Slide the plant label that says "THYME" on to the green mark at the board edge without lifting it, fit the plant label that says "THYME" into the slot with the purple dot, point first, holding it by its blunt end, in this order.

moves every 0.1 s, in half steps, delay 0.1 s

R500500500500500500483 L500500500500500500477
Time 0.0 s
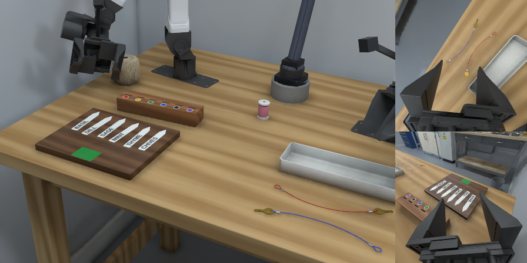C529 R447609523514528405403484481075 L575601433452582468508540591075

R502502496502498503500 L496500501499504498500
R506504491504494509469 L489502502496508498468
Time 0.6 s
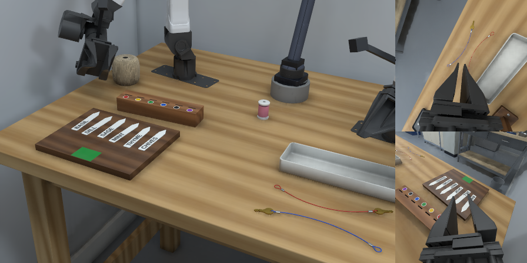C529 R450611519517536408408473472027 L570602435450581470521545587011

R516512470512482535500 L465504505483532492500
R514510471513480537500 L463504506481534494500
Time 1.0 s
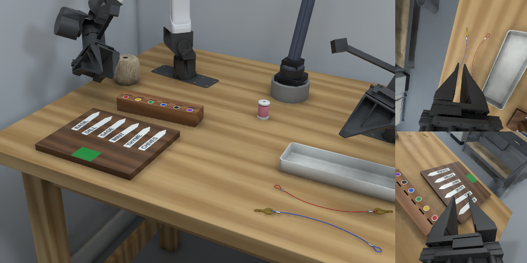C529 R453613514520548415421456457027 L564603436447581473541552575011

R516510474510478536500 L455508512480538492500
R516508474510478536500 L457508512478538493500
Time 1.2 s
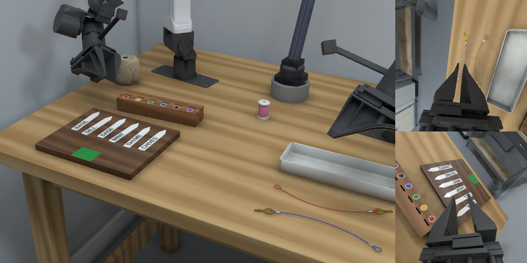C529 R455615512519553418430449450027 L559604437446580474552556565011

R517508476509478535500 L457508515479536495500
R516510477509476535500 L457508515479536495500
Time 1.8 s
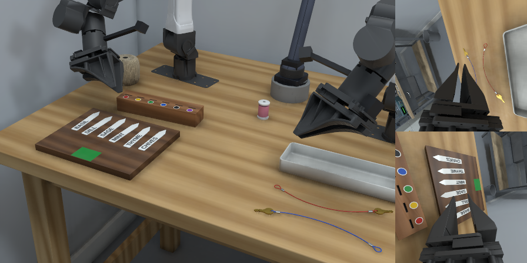C529 R460617506517567428462437432027 L548607442443579479573561532011

R513510479507474534500 L456512521478538496500
R511510480508474536500 L453512520478538496500
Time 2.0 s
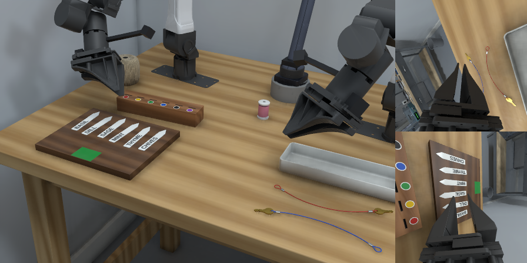C529 R461619504515571431476435428027 L544608444441578480576562518011

R511512480509474535500 L453510520479536497500
R511512480508474533500 L455512523479536497500
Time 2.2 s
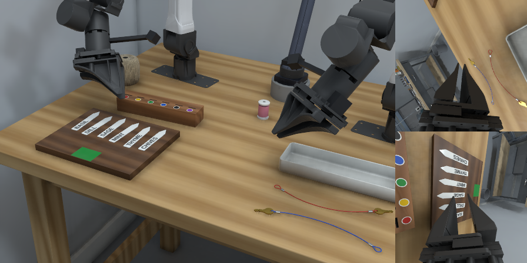C529 R463620501511575435494435424027 L538609447440578483579561500011

R511512480508474533500 L456512525477536499500
R512512482507474534500 L456514525477536499500
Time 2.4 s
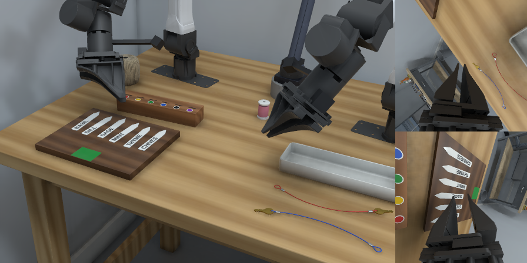C529 R464621500509577437505436423027 L535610449438577484579561489011

R512512482507474534500 L455512526477536499500
R512512482507472534500 L456512528477536499500
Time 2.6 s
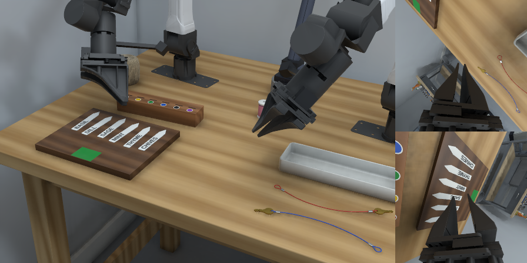C529 R465622498505580440523441423027 L530612452437576487576558472011

R509510482507472534500 L457512529477536499500
R509510482507474534500 L457514529477536499500
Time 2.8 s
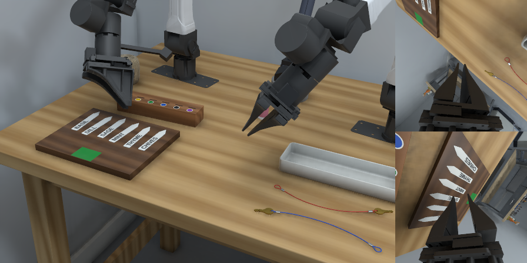C529 R466623496501582442537446424027 L526613455436576489572555458011

R508510480507474534500 L455514533477536501500
R510510479507472534500 L456514535477536501500
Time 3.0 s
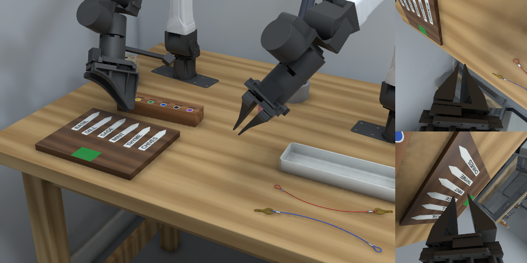C529 R467624495497583444549453427027 L522615458435575491566551445011

R510510479505472533500 L456514535477536501500
R511508480505472533500 L454514536477536501500
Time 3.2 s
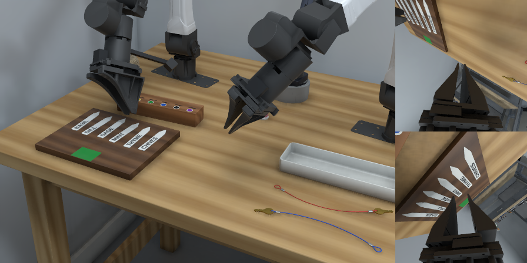C529 R468625493493584446561461431027 L518616462433574494558547434011

R511508480505474533500 L455514540475536503500
R510506479507474534500 L454514543476538504500
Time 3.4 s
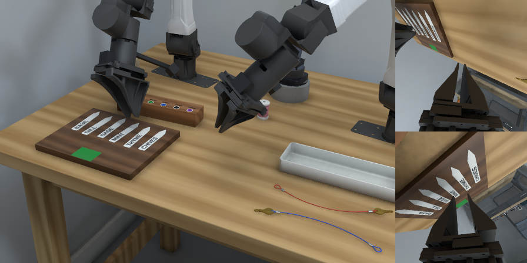C529 R469626492488584447571469437027 L514618465432574496549541424011

R510506479507474534500 L456514545476538504500
R511504478505474533500 L456514545476536504500
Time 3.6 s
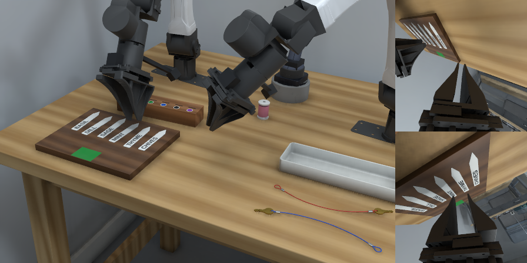C529 R470627490483583447579480443027 L509619470431573499538536415011

R511504480505476528500 L458514548476536504500
R510502483504480524500 L457514551477536506500
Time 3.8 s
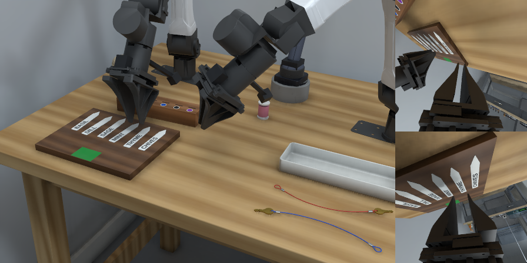C529 R472628488479582447586490450027 L505620475430572502527529408011

R507500488502486518500 L458516553476536507500
R504500492501492512500 L460516554476536507500
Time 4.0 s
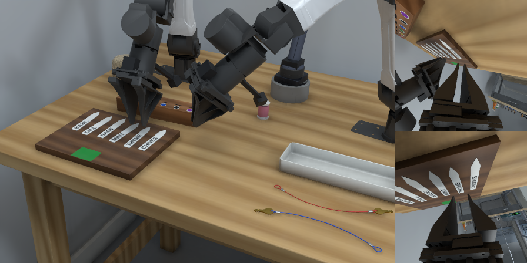C529 R473628487476582447589497455027 L502622480429571505515522404011

L462514558476536507500
L462512558476536507500
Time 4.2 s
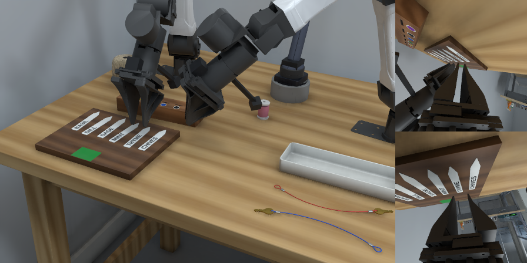C529 R473628486475581447590499457027 L499623484429570507505516401011

L467512551480532506500
L472510541485524506500
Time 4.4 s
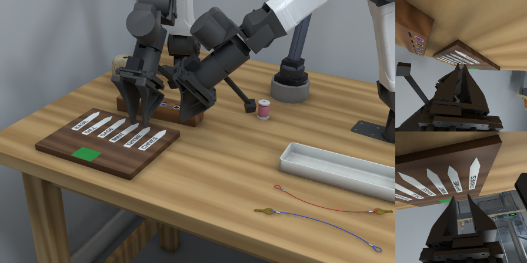C529 R473627486475581447590500457027 L495624489429569511493508401011

L483508524491514504500
L489502512
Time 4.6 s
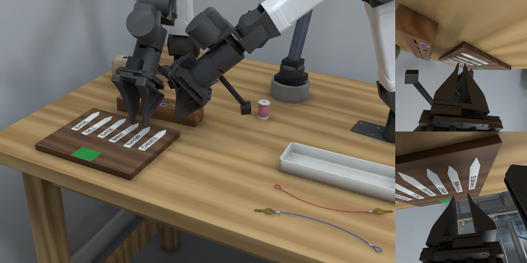C529 R473627486475581447590500457027 L493625494428568513484502401011

hold
L496500501498502501500
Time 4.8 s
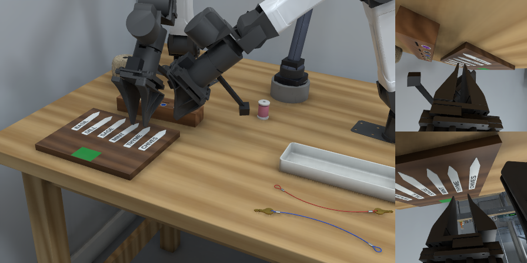C529 R473627486475581447590500457027 L492626495428568514481501402011

hold
hold
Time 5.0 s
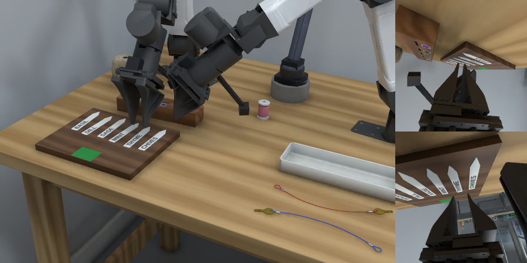C529 R473627486475581447590500457027 L492626495428568514481500402011

R498510497503500501500 L496508501497504499500
R493520497506504501500 L491518497494508499500
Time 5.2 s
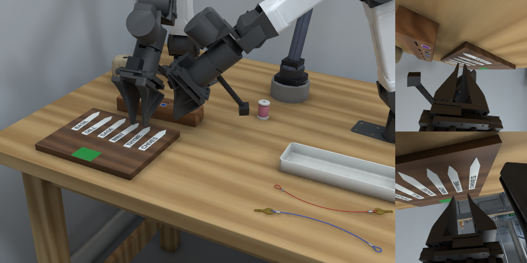C529 R473627486475581447590500457027 L492626495428568514481500402011

R494530495506504501500 L487528499493512500500
R494532495504504502500 L488534496493512500500
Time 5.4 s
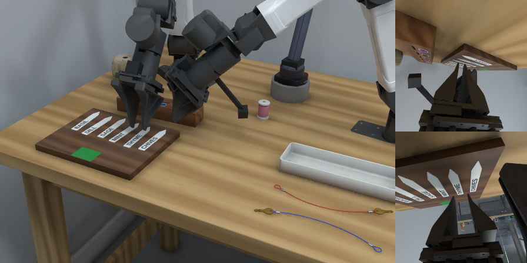C529 R472630486474582449589501455027 L491628494429569515478498403011

R495530496 L492534496496508501500
R494528502 L498532497
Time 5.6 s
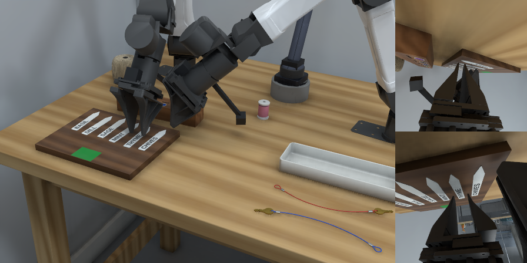C529 R472633485473582450589502455027 L490631494430569516474496404011

R499522503 L502528499
R501518504 L506526498
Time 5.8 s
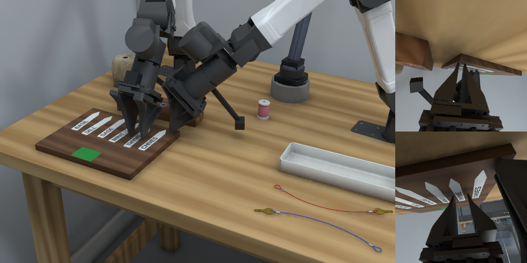C529 R471634485473582449589502455027 L490633494429568516473495404011

L512530497
R498518511
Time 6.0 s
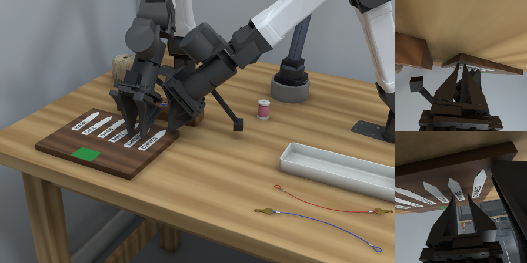C529 R472634484473581448589501455027 L489633494428567516474494404011

hold
hold
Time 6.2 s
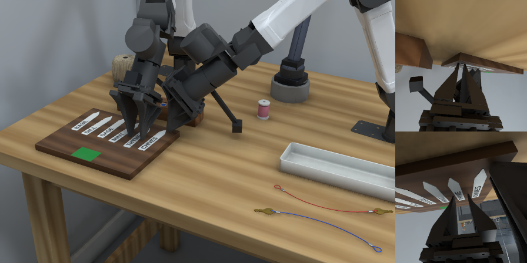C529 R471634484472581448589501454027 L488633494426566516474494404011

R501520512506502498473
hold
R503518512506500498500
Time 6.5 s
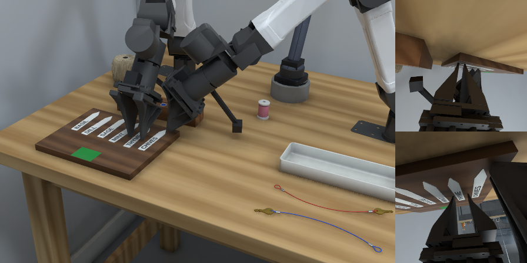C529 R471634484472581448589502454018 L488633494426566516474494404011

R505518511
R502520511
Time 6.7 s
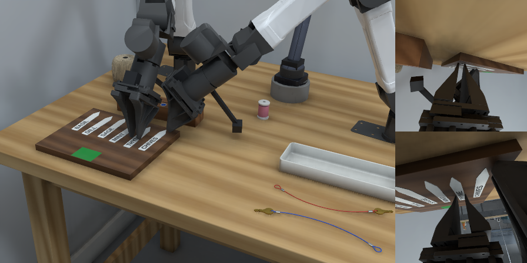C529 R471634484472581448589502454015 L488633494426566516474494404011

R499520506 L522536500
R497520502506500498500 L524542500
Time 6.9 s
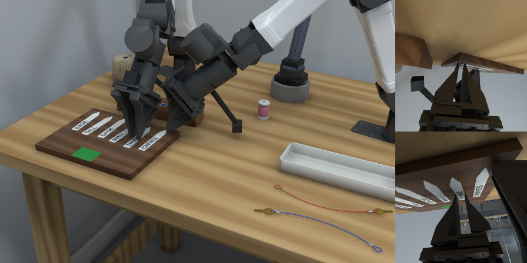C529 R471634484472581448589502454015 L488633494426566516474494404011

R495520496 L527546501
R493520493506500498500 L530548499
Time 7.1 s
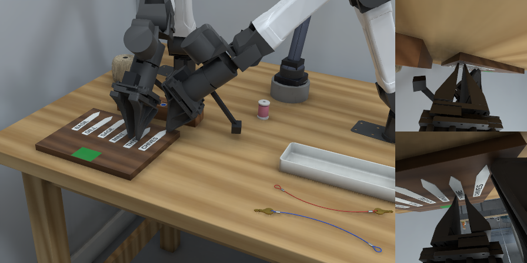C529 R470634483471580448589502454015 L488633494425565516474493404011

R488520486504500499500
R488520486504500499500 L534548501
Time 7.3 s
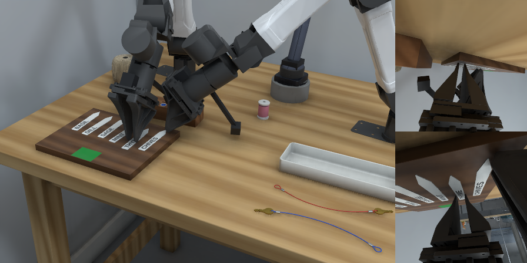C529 R469634481471580447589502454015 L488633494424563516474493404011

R490520490
R492522491506500498500
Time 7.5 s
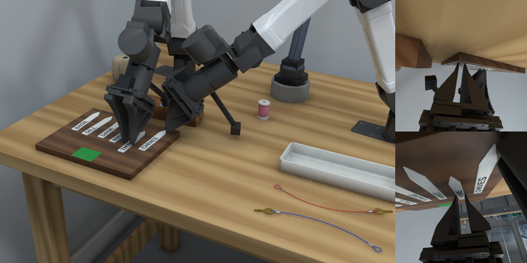C529 R468634478471579446589502454015 L488633494424563516474492404011

R492522491
R486522483
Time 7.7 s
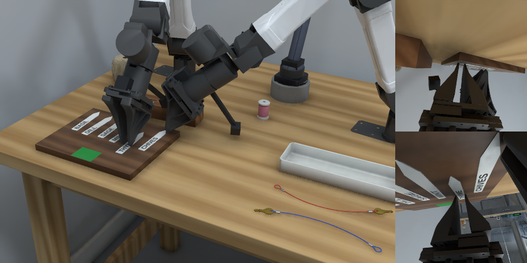C529 R467634477470579447589502454015 L488633494424563516474492404011

R487522485504500499500
R490522490
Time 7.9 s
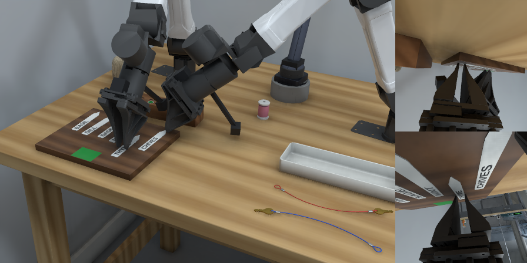C529 R465634473470578446588502453015 L488633494424563516474492404011

R493522490
R488522486506500498500
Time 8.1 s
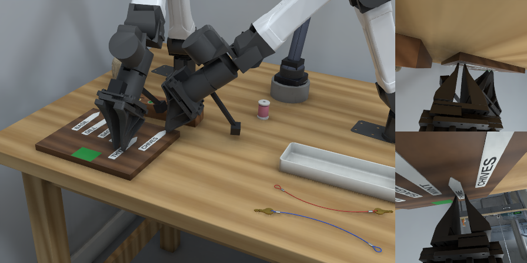C529 R464634472470578446589502453015 L488633494424563516474492404011

R484522480502500499500
R487522485
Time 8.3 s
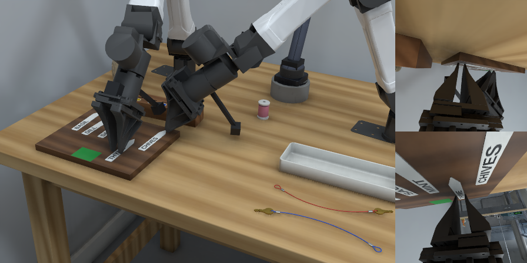C529 R462634468469578445588502453015 L488633494424563516474492404011

R489522488
R490522490506500498500
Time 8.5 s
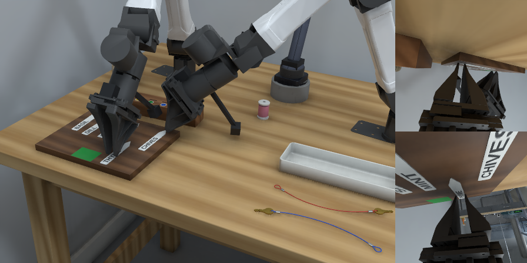C529 R461634466469577444588501453015 L488633494424563516474492404011

R488522482503500501500
R487522485
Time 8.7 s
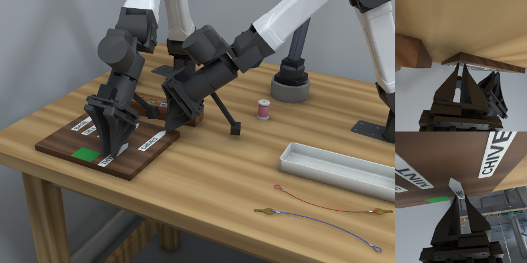C529 R460634464469577444588502453015 L488633494424563516474492404011

R490522492
R494522499506500498500
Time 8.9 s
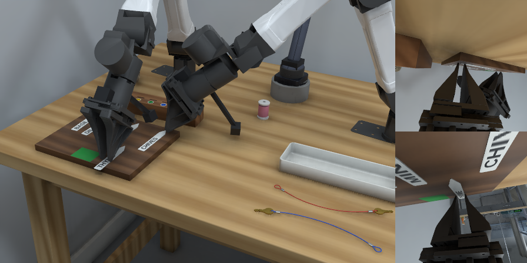C529 R458634461469576443588502453015 L488633494424563516474492404011

hold
hold
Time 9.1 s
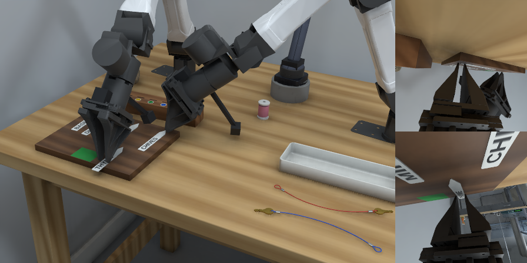C529 R458634460469576443588501453015 L488633494424563516474492404011

hold
R496522512
R490522514
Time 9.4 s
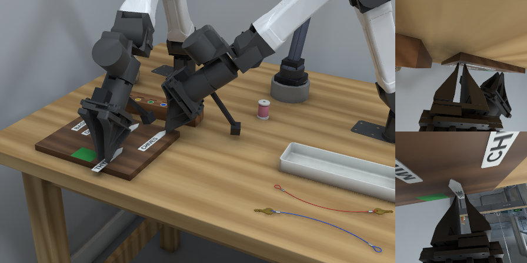C529 R458634460469576443588501453015 L488633494424563516474492404011

R481522515
R475522517
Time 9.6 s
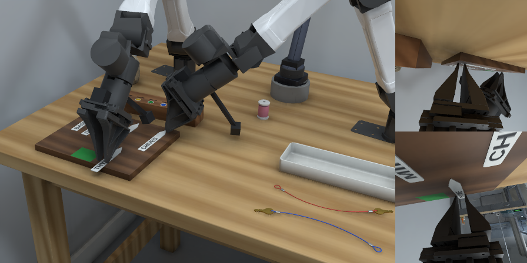C529 R457634460469576443589501454015 L488633494424563516474492404011

R475522520
R479522522
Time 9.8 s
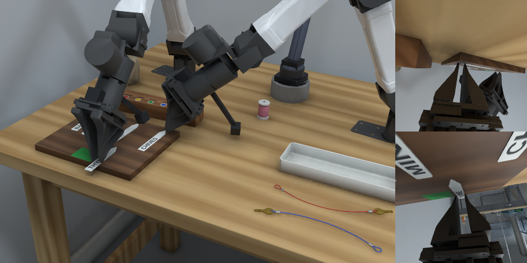C529 R454634461468576443588502453015 L488633494424563516474492404011

R478522525
R475522527
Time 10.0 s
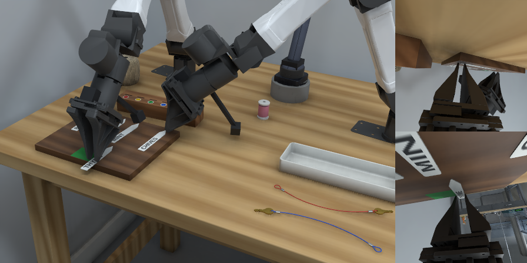C529 R452634461469576443589501454015 L488633494424563516474492404011

R472524529
R477524530
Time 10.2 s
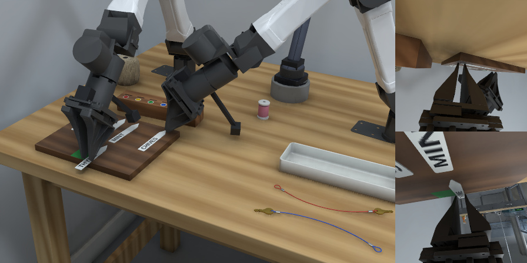C529 R449634462468575442588501453015 L488633494424563516474492404011

R483522528
R492522527
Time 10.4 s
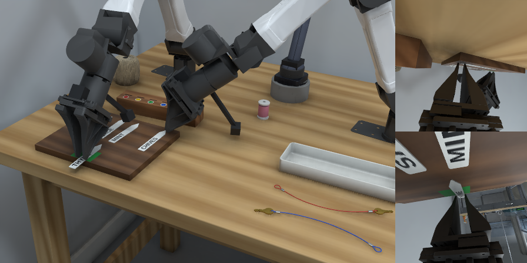C529 R446634463469575442589501454015 L488633494424563516474492404011

R492522527
hold
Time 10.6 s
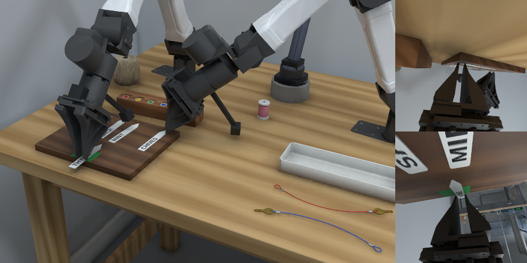C529 R446634463470575441589500455015 L488633494424563516474492404011

hold
R491522526512502499510
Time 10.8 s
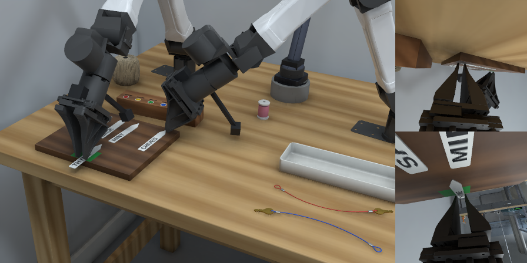C529 R446634463470575441589500455015 L488633494424563516474492404011

R491522526512502499509
R492522527512504499500
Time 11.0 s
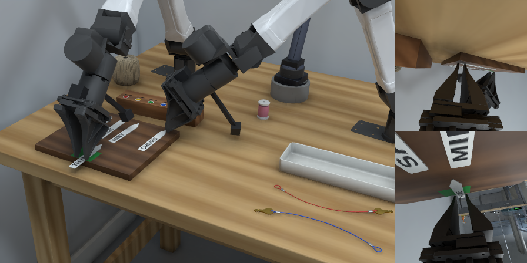C529 R446634463470575441589500455025 L488633494424563516474492404011

hold
R495518521509502499500
R499510513504502499500
R499506503
R497502495508504497500
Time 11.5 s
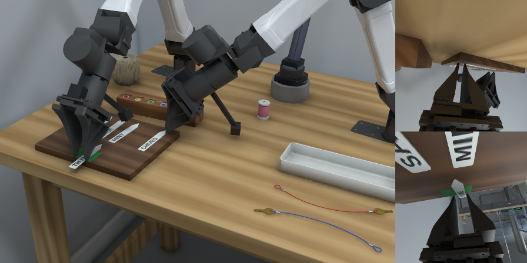C529 R446634463470575441589500455024 L488633494424563516474492404011

R493502490509504499500
R496508491506504498500
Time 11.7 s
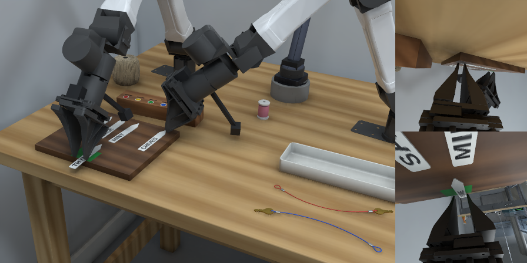C529 R446634462470576443589500454024 L488633494424563516474492404011

R499510496
hold
